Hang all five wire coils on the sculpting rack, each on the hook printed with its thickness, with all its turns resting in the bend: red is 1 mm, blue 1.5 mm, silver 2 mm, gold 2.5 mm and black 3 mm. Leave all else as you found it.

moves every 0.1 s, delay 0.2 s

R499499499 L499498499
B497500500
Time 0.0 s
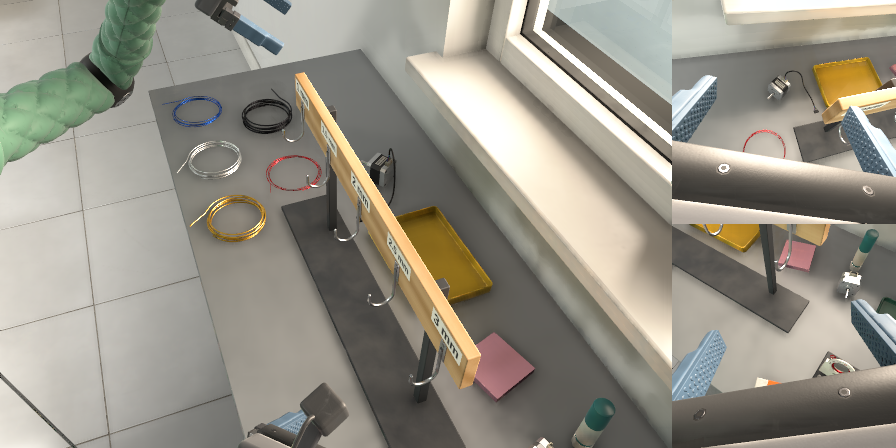C546 R508635315547562563586482453110e454708221 L482617470580560497495502400110e380677531

B488500500
B475500500
B463500500
B453500500
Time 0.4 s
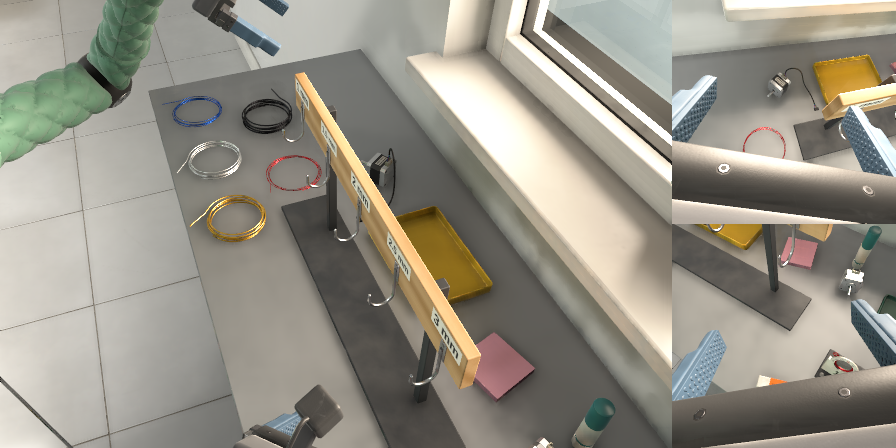C546 R505636315547562563586483453110e452708221 L480617470580560497495502400110e378676531

B444500500
B438500500
B434500500
B433500500
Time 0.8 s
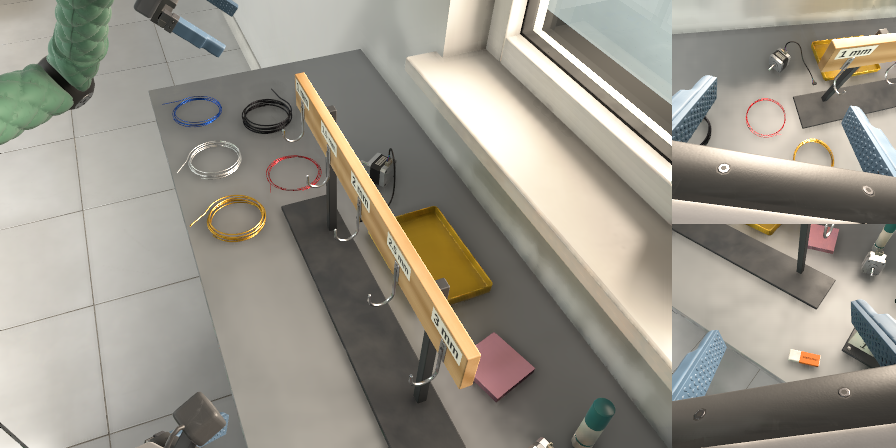C546 R484636313547562563586483453110e433708219 L458616468580560497495502400110e359676530

B435500500
B440500500
B446500500
L500499499 B456500500
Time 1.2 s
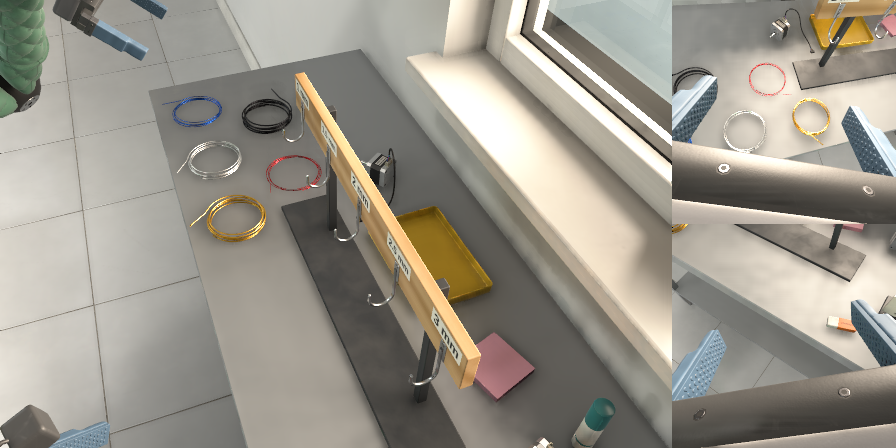C546 R456635311547562563586483453110e406708217 L431616466580560497495502400110e332676527

B466500500
B479500500
hold
hold
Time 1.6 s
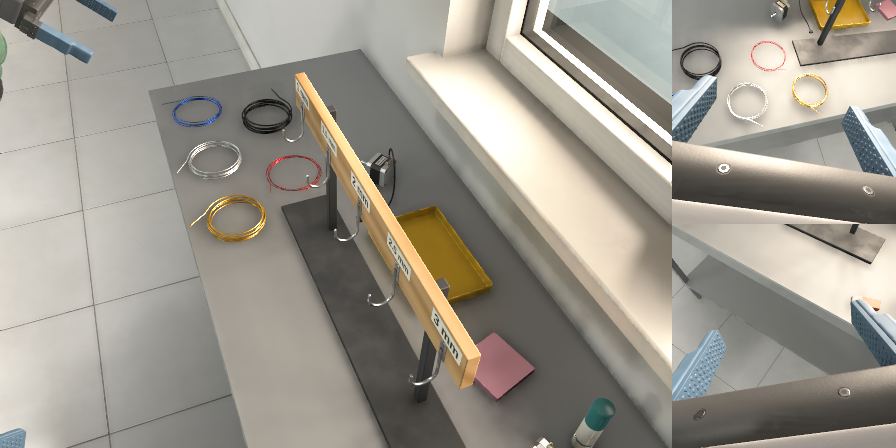C546 R439635310547562563586482453110e387708216 L414616465580560497495502400110e313677526

hold
hold
hold
hold
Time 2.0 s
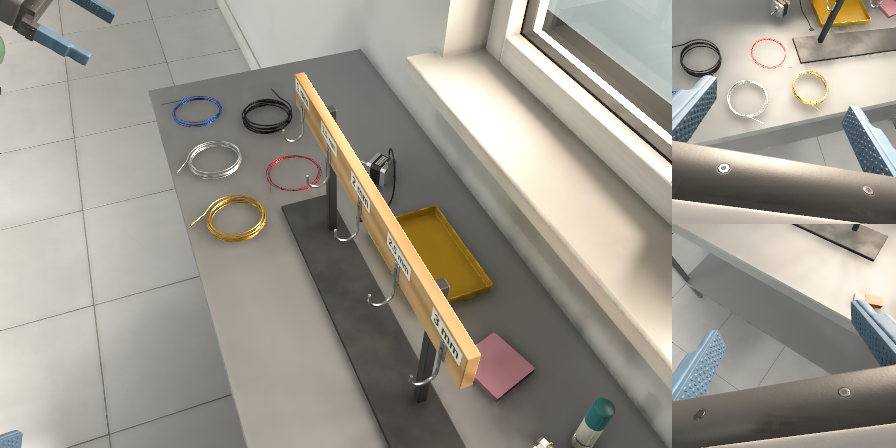C546 R439636310547562563586483453110e384708216 L414617465580560497495502400110e310677526

hold
hold
hold
hold
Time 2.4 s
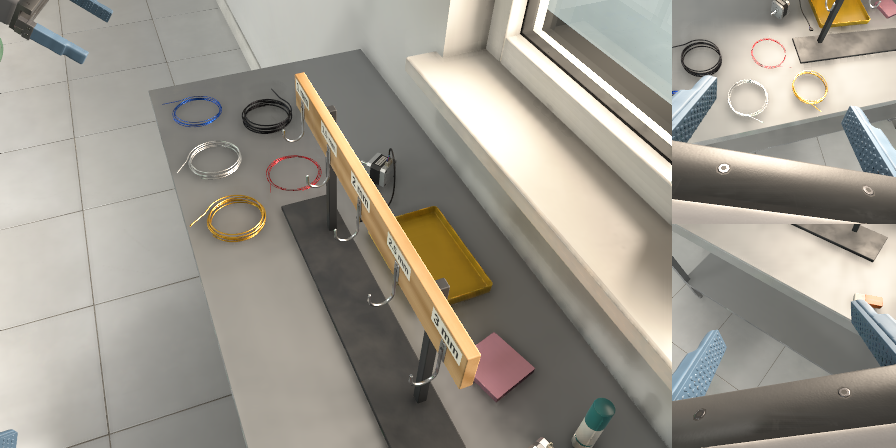C546 R439636310547562563586483453110e384708215 L413617464580560497495502400110e310676526

L500500499500500500460
L508508499500500500460
L518518500500499501460
L531530504500497503471
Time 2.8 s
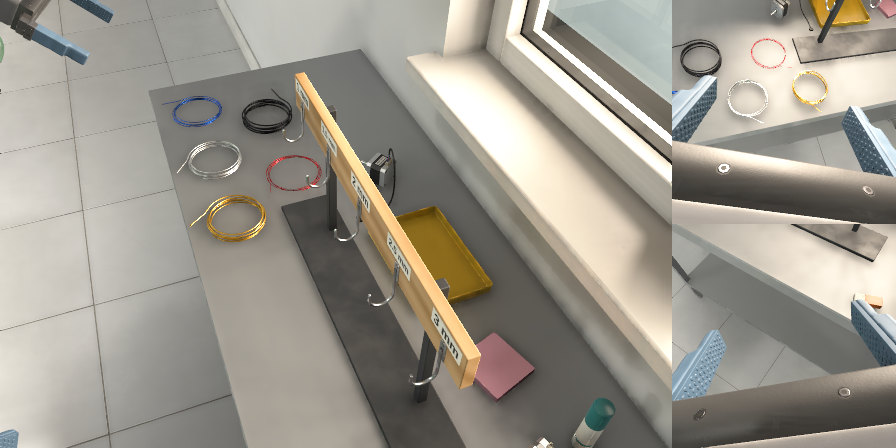C546 R438636310547562563586483453110e384708215 L414617464580560497495502400099e310677526

L540538508499495505500
L545543511499495506500e517517489
L545543512499495506500e520518487
L546543513500494506500e524517485
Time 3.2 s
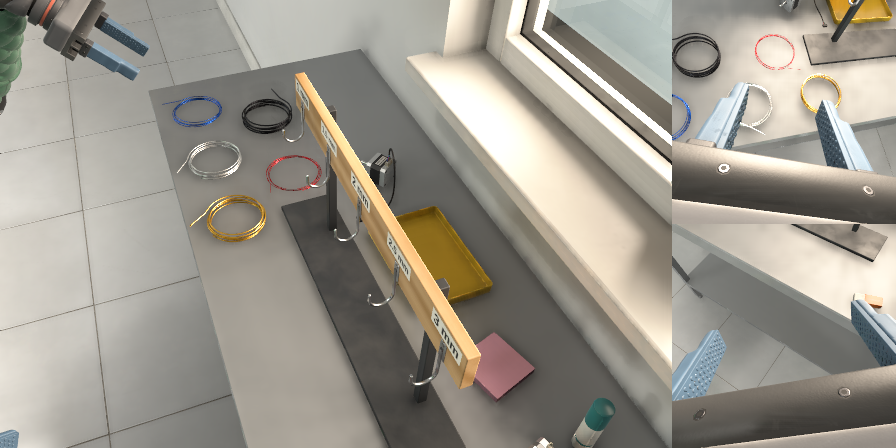C546 R439636310547562563586483453110e384708215 L428631467576564500499500400060e313681524

L546542513500494506500
L546541513500494506500
L546540513500494506500
L546539513500494505500
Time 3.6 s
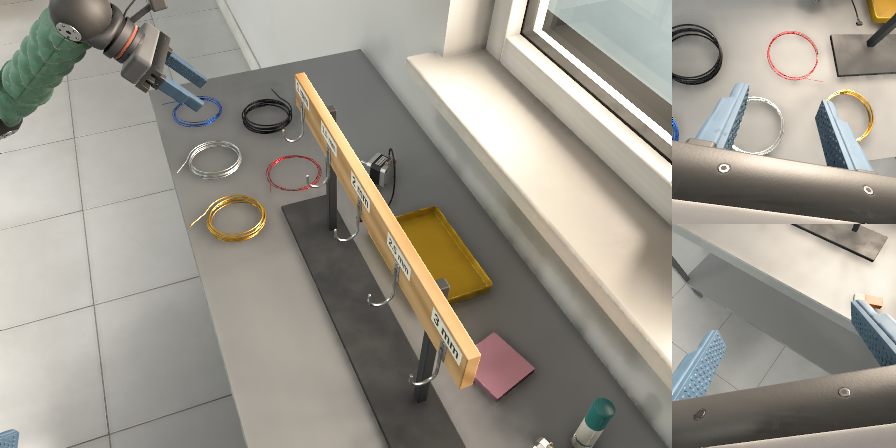C546 R439636310547562563586483453110e384708215 L448650473570572505507500400060e321687518

L544537513500495504500
L534528510500497502500e523513483
L524518506500498501500
L512508503
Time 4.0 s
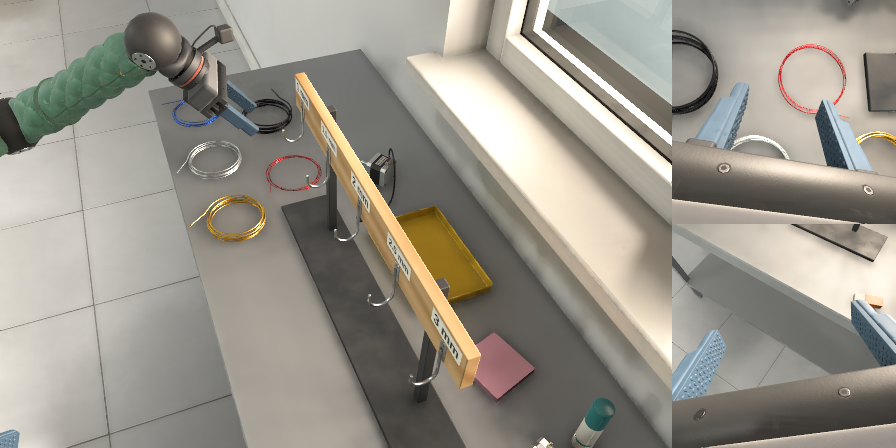C546 R439636310547562563586483453110e384708215 L467667479563577509515500401060e332692512

hold
hold
hold
hold
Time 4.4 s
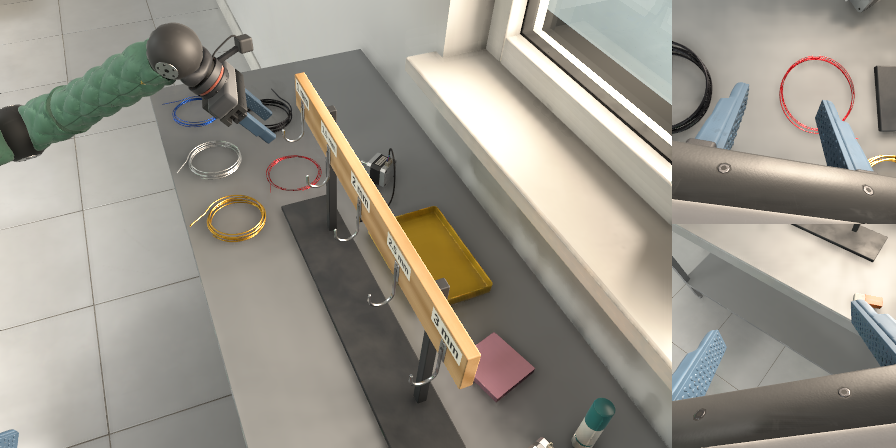C546 R438636310547562563586483453110e385708215 L472671480563577510516500401060e335694509

hold
L499497499
L498496499
hold
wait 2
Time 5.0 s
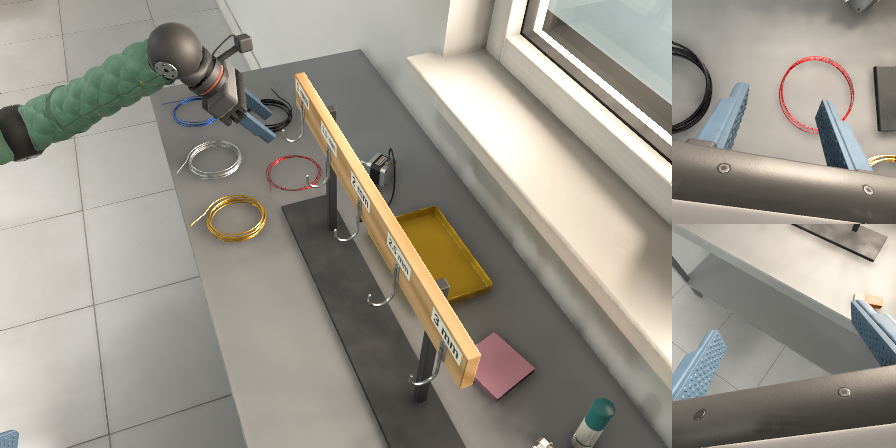C546 R439636310547562563586483453110e385708215 L472671480563577510516500401060e335694509

L507506500500500500460
L516515501
L523524501
L524527501
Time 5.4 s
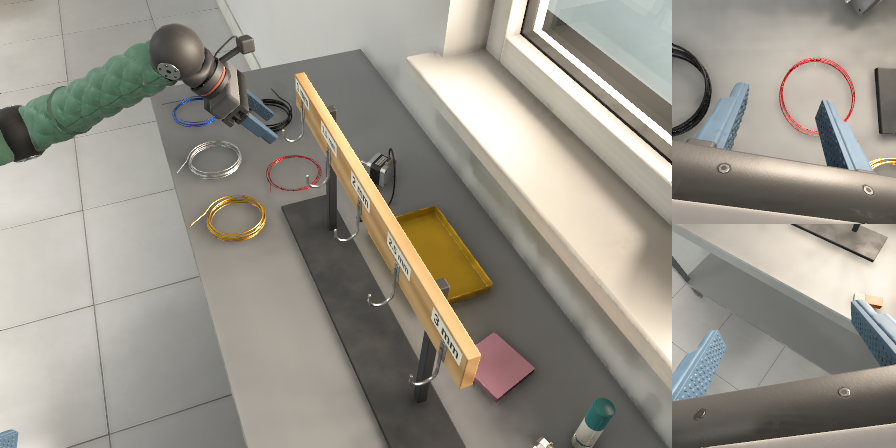C546 R438635310547562563586483453110e385708215 L474673480563577510516500401049e336694509

L516527500500501499500
L506523500
L499516500
L499510499
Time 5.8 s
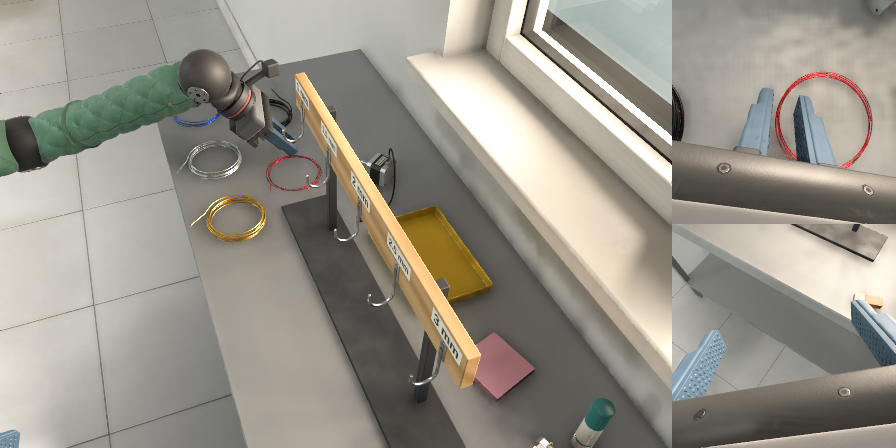C546 R439636310547562563586483453110e385708216 L482685481563577510515500401020e339698505

L499504499
hold
hold
hold
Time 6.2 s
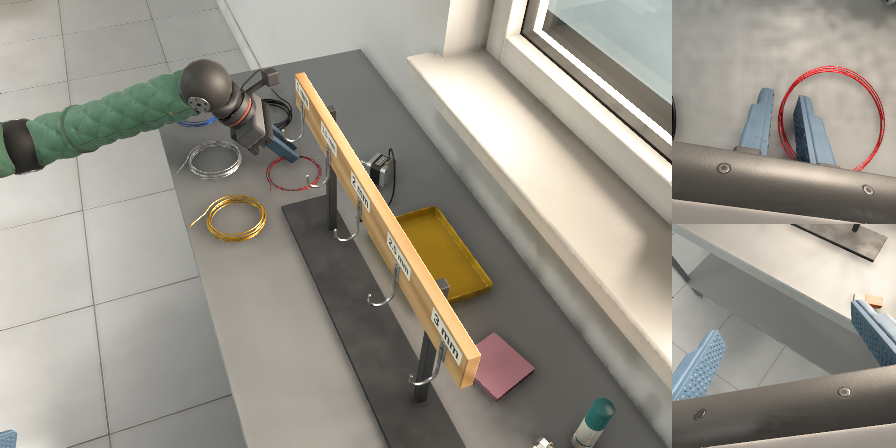C546 R438635310547562563586483453110e385708215 L482688481564576510515500401020e337700505

L499502499
L499500499500500501497
hold
hold
L499500499500500501497
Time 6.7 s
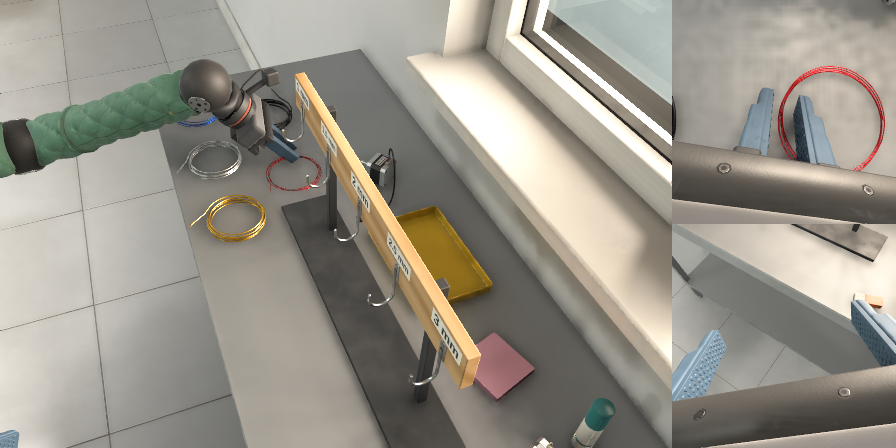C546 R439636310547562563586483453110e385708216 L482688481564576510515500401019e337700505

hold
L499500499500500500497
hold
L499500499500500500497
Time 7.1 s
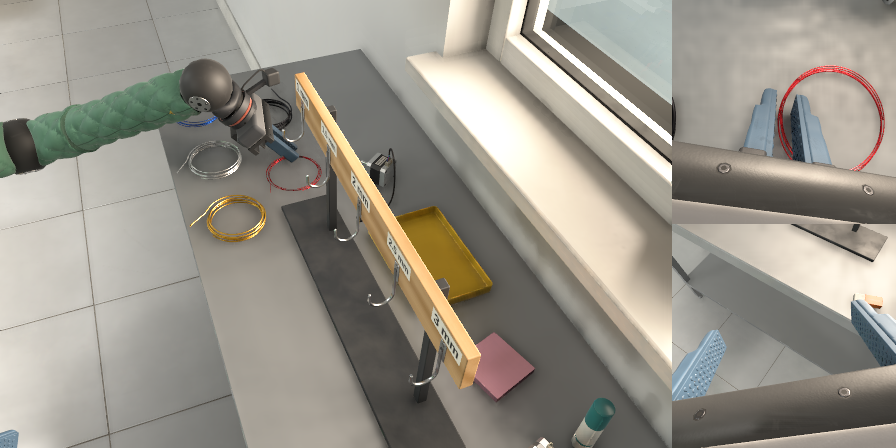C546 R439636310547562563586483453110e385708216 L482688481564577510515500401012e337700505

hold
L500500499500500501497
hold
L500500499500500500497
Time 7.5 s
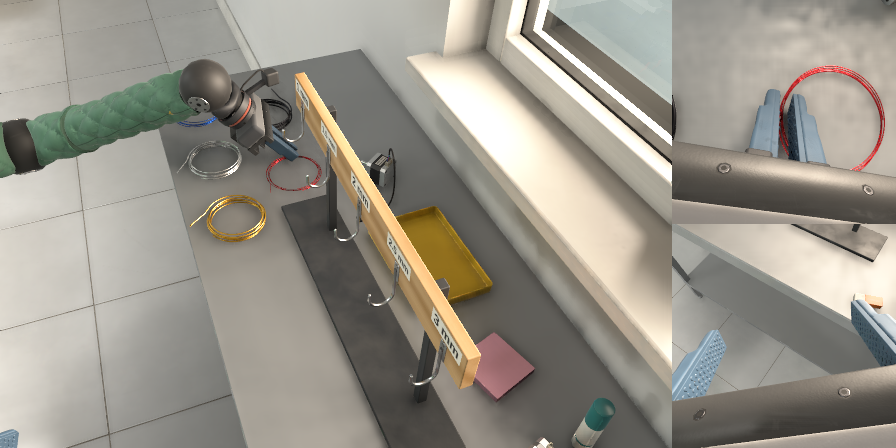C546 R439636310547562563586483453110e385708216 L482688481564576510515500401004e337700505

hold
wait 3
L500498499
L499490499
L499478499e512496495
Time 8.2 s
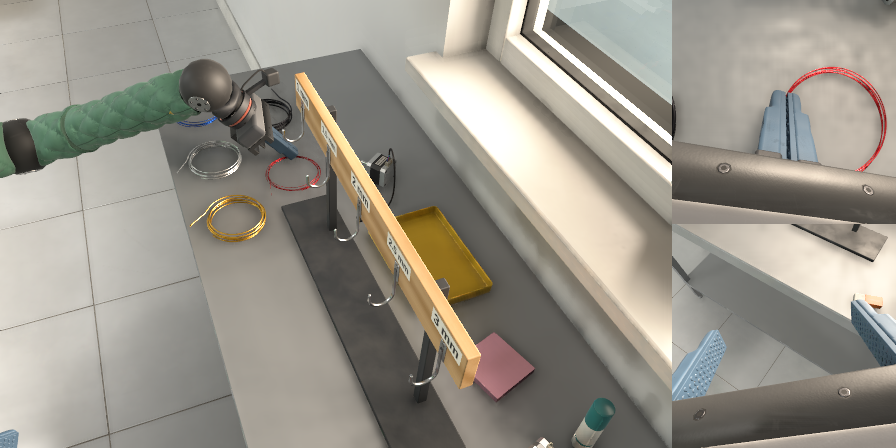C546 R439636310547562563586483453110e385708216 L482688481564576510515500401000e337700505

L499465497
L498459495
L498466496
L499475497
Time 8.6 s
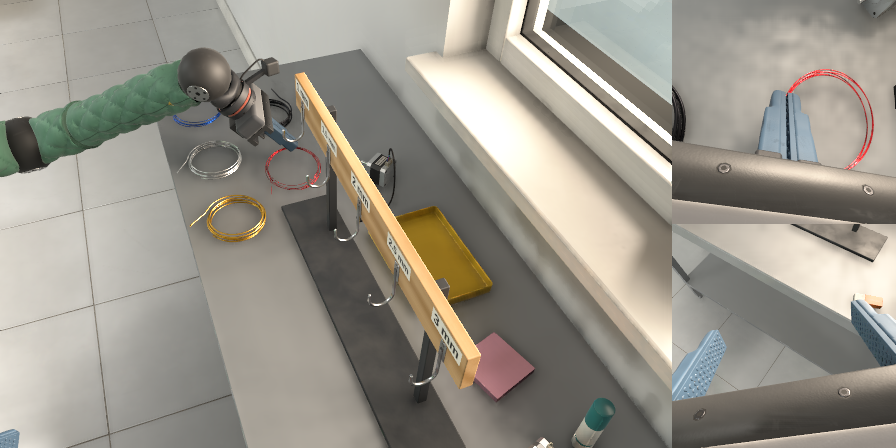C546 R439636310547562563586483453110e385708215 L482680481564576510515500401000e340697505

L499486498
L499494498
hold
hold
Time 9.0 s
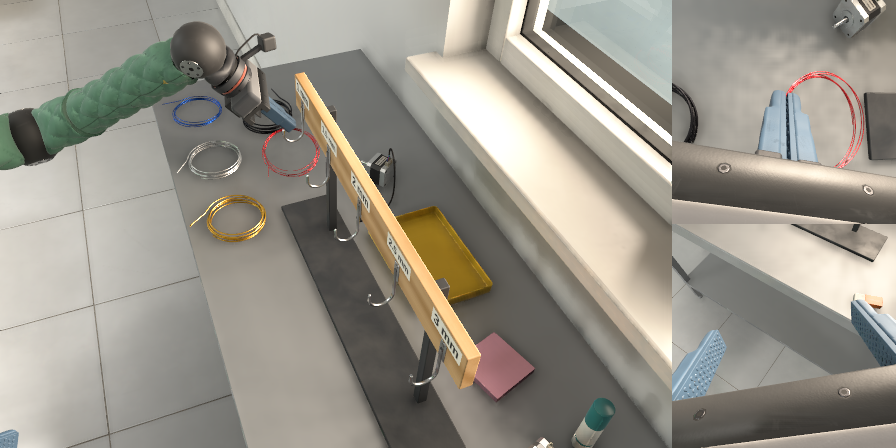C546 R439636310547562563586483453110e385708215 L482670480564577510515500401000e344693505

L491491494502503500500
L483483489505507500500
L478477485512517499500
L478476482518526498500
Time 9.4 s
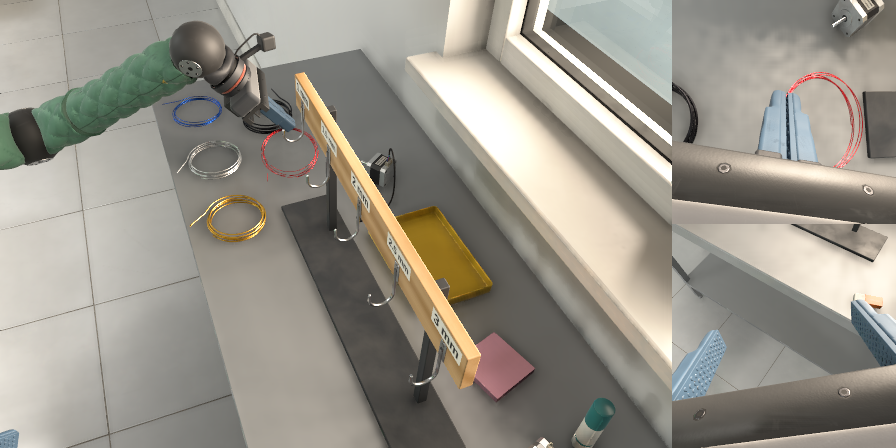C546 R439636310547562563586483453110e385708215 L481669479564577509513501401000e343693506

L480475479522532498500e488485514
L482476478524533497500
L485477476525533496500
L486478475525532496500
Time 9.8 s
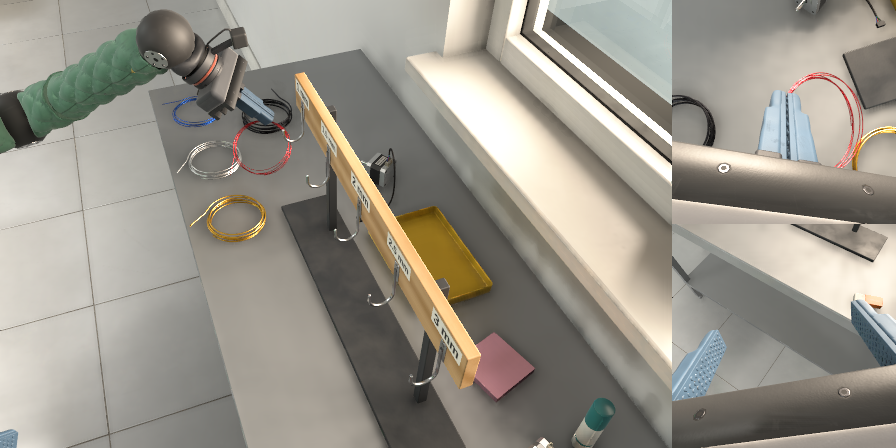C546 R438635310547562563586483453110e385708215 L472660472568573505482524405000e337686512

L488478472525532495500
L491477472526531494500
L494478470526530494500
L496479469527530493500
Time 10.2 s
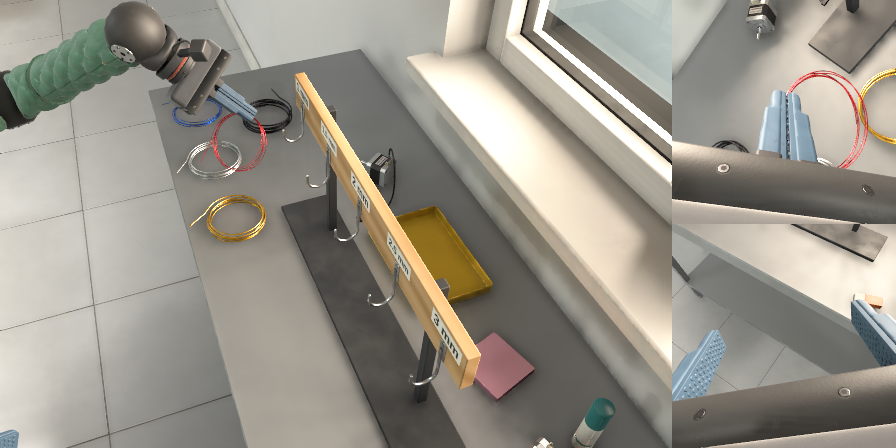C546 R439636310547562563586483453110e384708215 L466650460574568497443560444000e333676518

L498481469527529492500
L500482468528529491500
L503483467528528491500
L505485466527527491500
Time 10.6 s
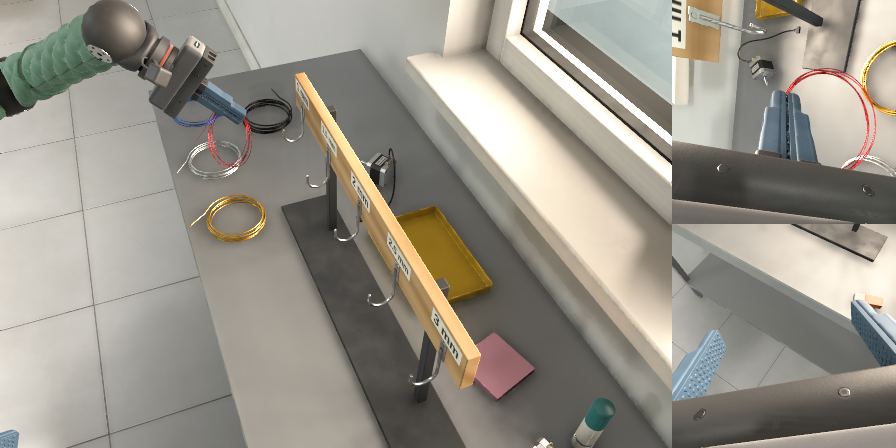C546 R439636310547562563586483453110e385708215 L465643449577563492437577492000e335672519

L508486464528526490500
L509488465525522490500
L509491469516515493500
L508494476507507497500
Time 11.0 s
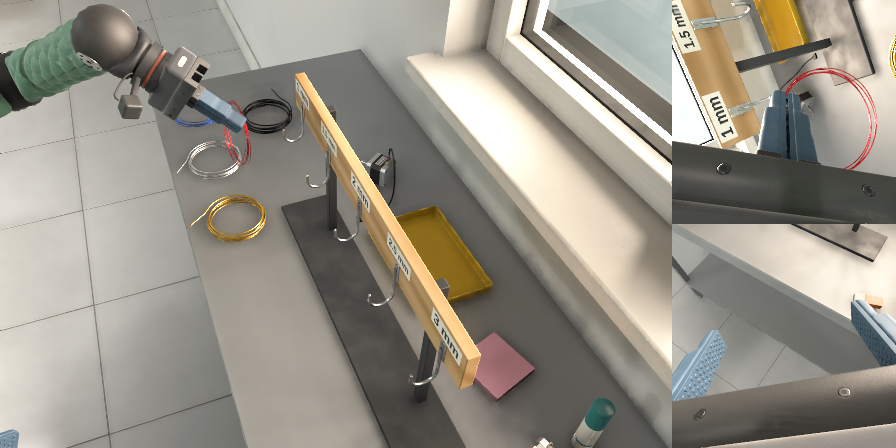C546 R439636310547562563586483453110e385708215 L468637435581557485455576546000e341667517

L505496486502502499500
hold
hold
hold
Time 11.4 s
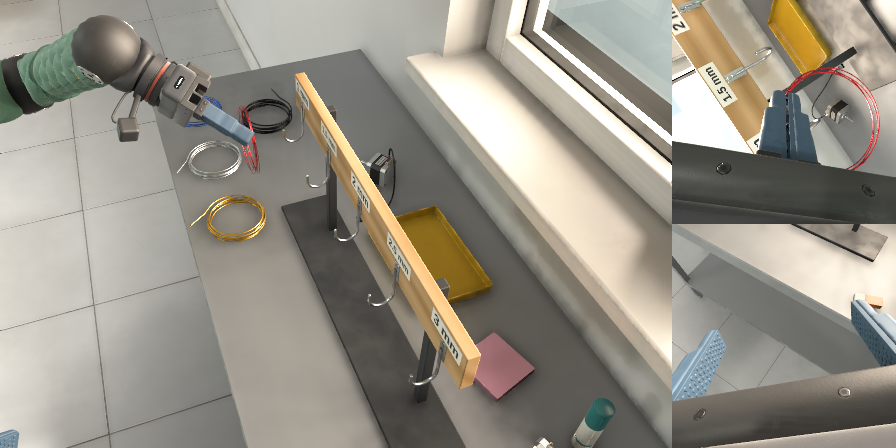C546 R439636310547562563586483453110e385708216 L471635425582554482467570563000e349667513

hold
hold
L509502503500499501500
L518506507
L526509509500498502500
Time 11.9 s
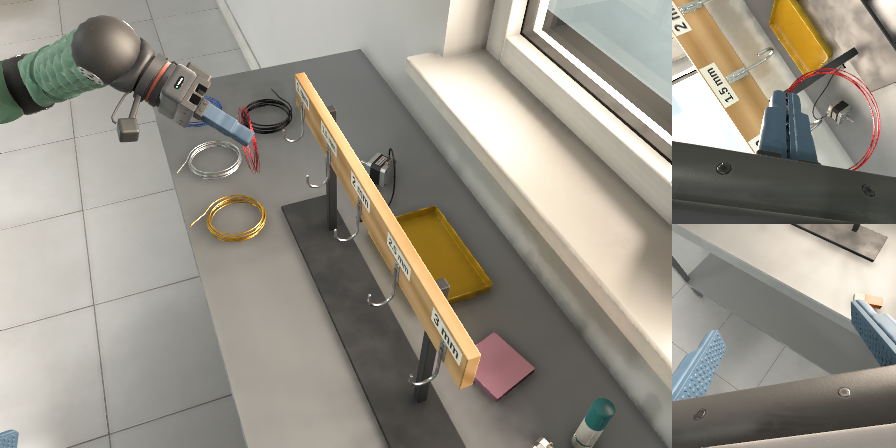C546 R439636310547562563586483453110e385708215 L471635425582554482467570563000e349667513

L527510510500498502500
L524508509500498502500
L519507508
L511509504
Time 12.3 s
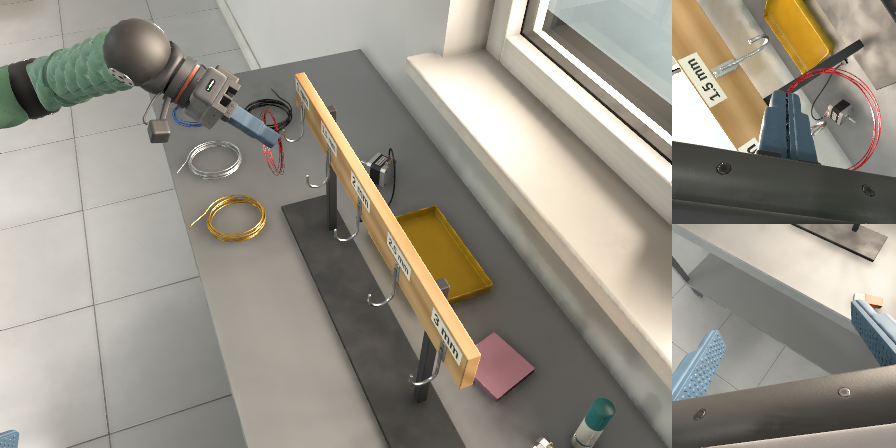C546 R439636310547562563586483453110e385708215 L481639429581556484464570562000e353668510

L505513502
L501515500
L499516499
L499515499e499514496
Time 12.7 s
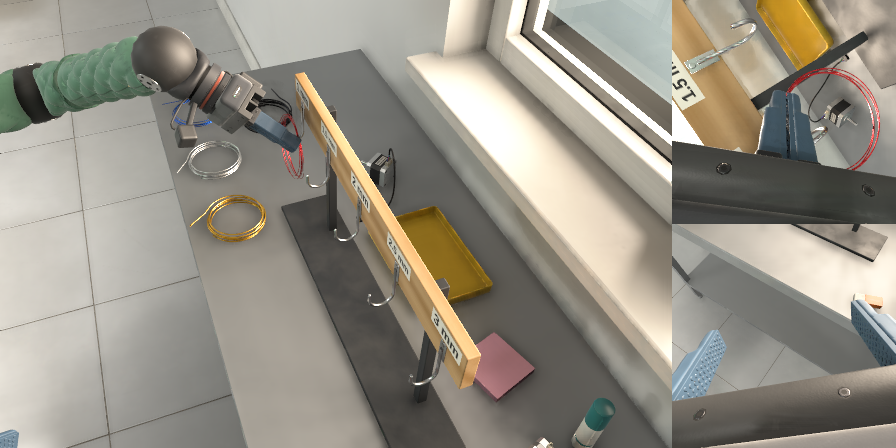C546 R439636310547562563586483453110e385708216 L487645432581557484463569562000e353670509

L499512499500500500522e500512496
L499507499
L498501499
hold
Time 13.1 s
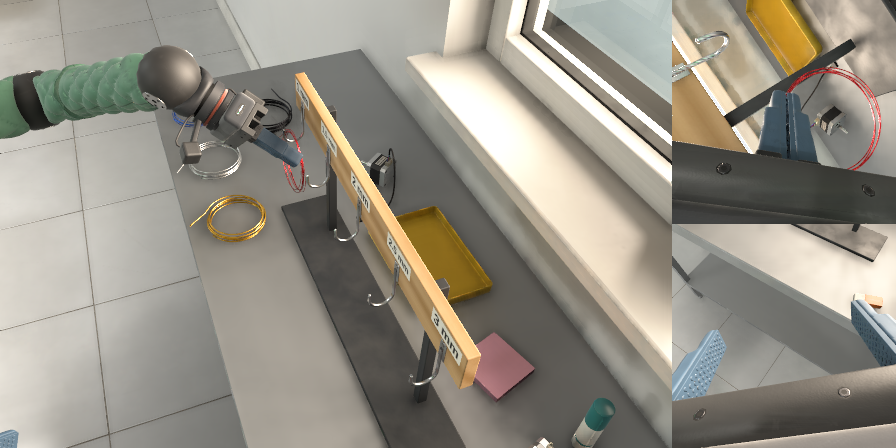C546 R439636310547562563586483453110e385708215 L487651431580557484463569562000e352674508

L499498499
hold
hold
hold
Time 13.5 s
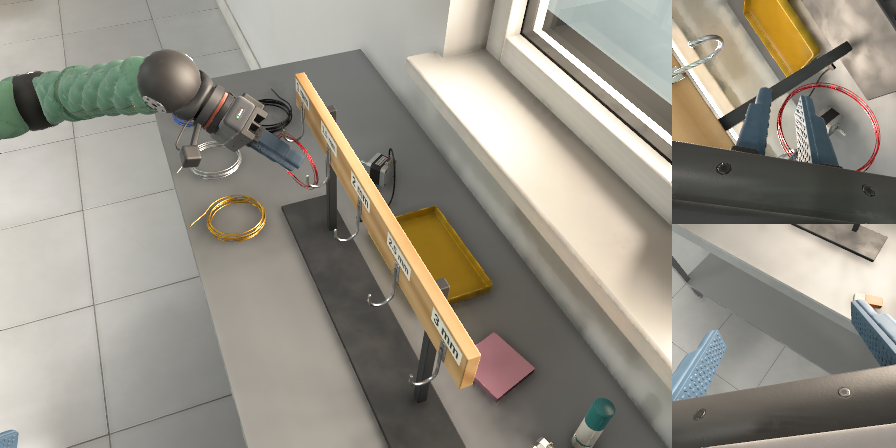C546 R439636310547562563586483453110e385708216 L487652432580557484463569562022e352674509

hold
hold
hold
hold
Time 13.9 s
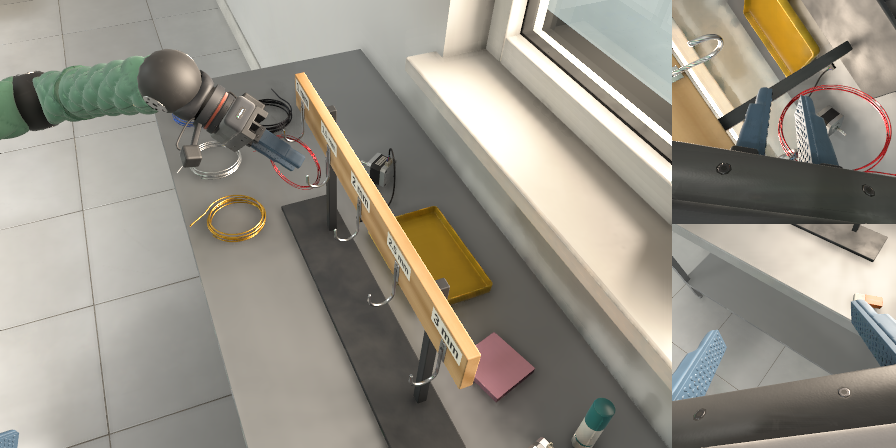C546 R439636310547562563586483453110e385708216 L487652432580557484463569562022e352674509

hold
hold
hold
hold
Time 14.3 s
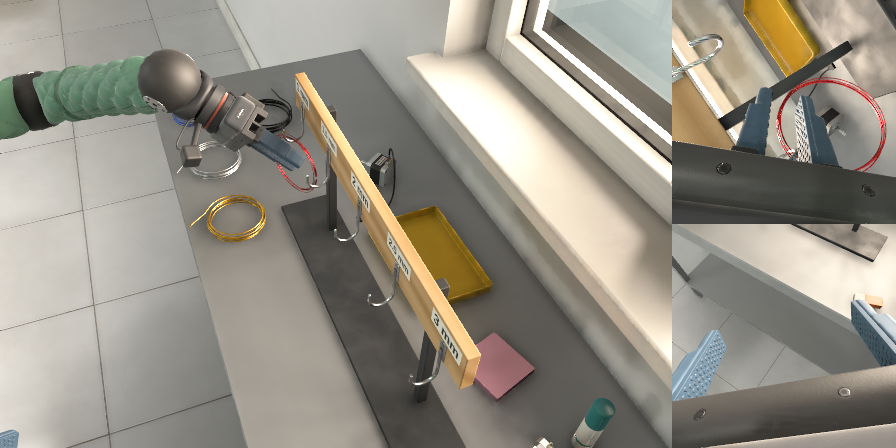C546 R439636310547562563586483453110e385708216 L487652432580557484463569562022e352674509

hold
hold
hold
hold
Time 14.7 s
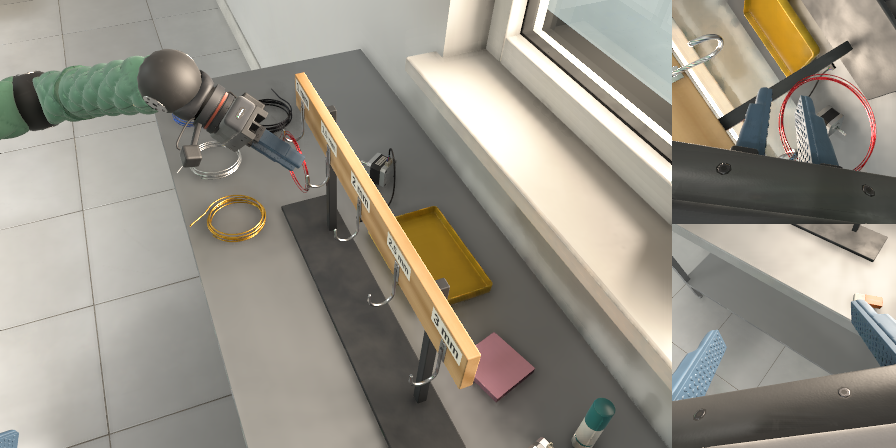C546 R439636310547562563586483453110e385708216 L487652432580557484463569562022e352674509

hold
hold
hold
hold
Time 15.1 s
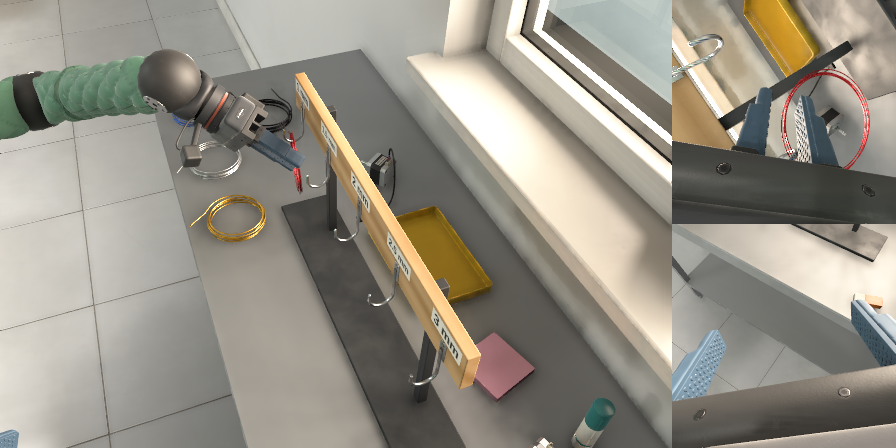C546 R439636310547562563586483453110e385708216 L487652432580557484463569562022e352674509

hold
hold
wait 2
L488495501
L475492505499499500538
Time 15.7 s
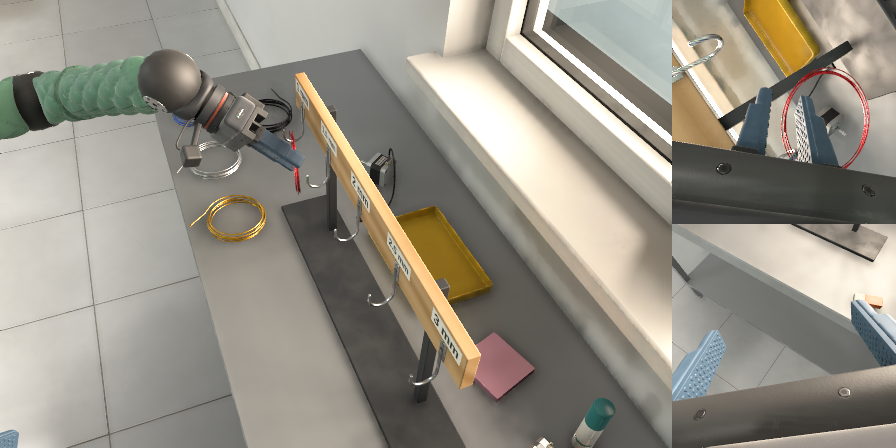C546 R439636310547562563586483453110e385708216 L487652432580557484463569562022e352674509

L464490517496497501500
L458492529492494503500
L458495539484486506500
L460498544477479509500
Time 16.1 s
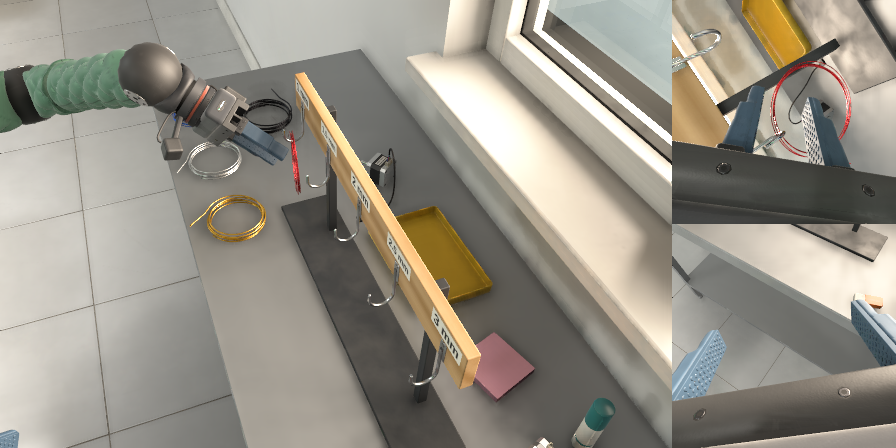C546 R439636310547562563586483453110e385708216 L478650435581557485461571559046e344672514

L463500547473475510500
L466501549472474510500
L467503550472473509500
L468504550473472508500
